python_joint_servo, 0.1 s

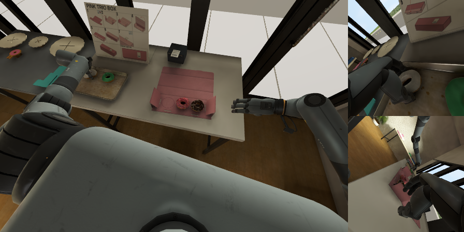R joints 7 61 -15 112 113 -64 -93, 477 -198 99, 30 37 -88, -26 92 29, 42, tips 16 18 123, 26 76 125, 6 76 124, -15 76 121. L joints 12 58 -5 53 38 -46 36, 496 755 21, 1 0 -100, -62 -78 -1, 54, tips 17 -11 124, 27 -81 125, 6 -81 125, -13 -41 65. Torso joints 679. Base. Head 19 64. Camera 109 20 613, 41 14 -90, 32 -95 0
right.servo_j([0.129, 1.073, -0.267, 1.953, 1.968, -1.115, -1.615])
right.gripper.move(0.042)
right.move_thumb(0.016, 0.018, 0.123)
right.move_index(0.026, 0.076, 0.125)
right.move_middle(0.006, 0.076, 0.124)
right.move_ring(-0.015, 0.076, 0.121)
left.servo_j([0.216, 1.009, -0.085, 0.919, 0.671, -0.795, 0.635])
left.gripper.move(0.054)
left.move_thumb(0.017, -0.011, 0.124)
left.move_index(0.027, -0.081, 0.125)
left.move_middle(0.006, -0.081, 0.125)
left.move_ring(-0.013, -0.041, 0.065)
torso.move(0.679)
base.move(0.000, 0.000, 0.000)
head.move(0.329, 1.119)

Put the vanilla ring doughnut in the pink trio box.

left.servo_j([0.211, 1.013, -0.080, 0.930, 0.672, -0.802, 0.637])
left.gripper.move(0.052)
left.move_thumb(0.017, -0.012, 0.124)
